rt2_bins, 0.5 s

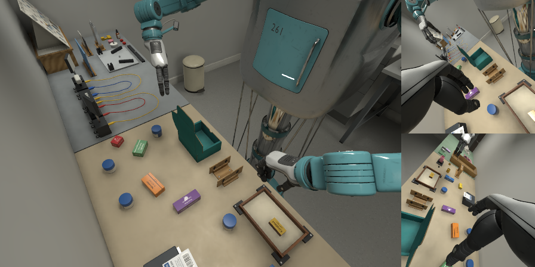R 400 -250 387, 0 0 -100, 42 91 0, 96, tips 15 -12 123, 21 106 124, 4 106 125. L 361 235 336, 0 0 -100, 0 100 0, 26, tips 15 -26 124, 21 -67 126, 4 -67 125. Base. Camera 680 349 835, -40 -54 -74, -81 59 0

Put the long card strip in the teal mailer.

0 128 128 128 128 128 128 0 128 128 128 128 128 128 128 128 128 128 128 128 128 128 128 186 128 128 128 128 128 128 128 128 128 99 25 122
